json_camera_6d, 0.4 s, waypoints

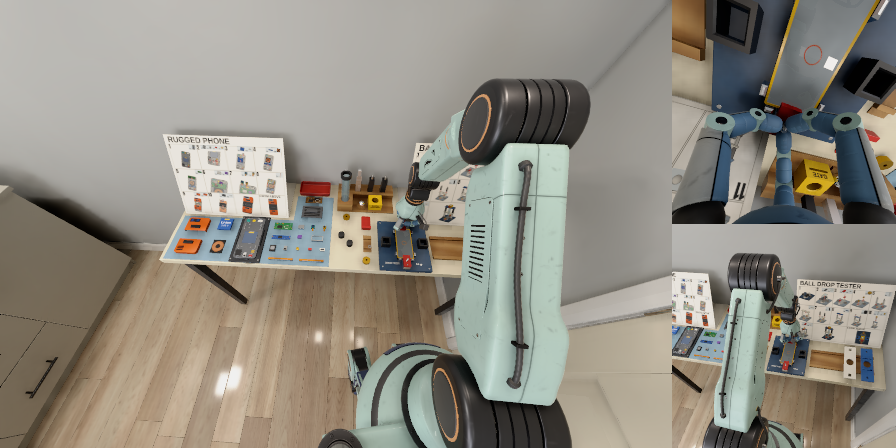R 251 2 844, 0 55 84, -97 -19 13, 6, tips 0 -11 132, 9 6 132, -10 5 132. Base. Camera 744, 0 -55 -84
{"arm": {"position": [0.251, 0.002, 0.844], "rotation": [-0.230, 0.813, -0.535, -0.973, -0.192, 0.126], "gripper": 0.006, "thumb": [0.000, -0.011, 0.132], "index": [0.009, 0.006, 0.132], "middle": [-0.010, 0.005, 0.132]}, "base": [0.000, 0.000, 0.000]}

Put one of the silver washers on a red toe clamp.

{"arm": {"position": [0.251, 0.002, 0.844], "rotation": [-0.221, 0.815, -0.535, -0.975, -0.184, 0.122], "gripper": 0.007, "thumb": [0.000, -0.012, 0.132], "index": [0.010, 0.007, 0.132], "middle": [-0.011, 0.006, 0.132]}, "base": [0.000, 0.000, 0.000]}
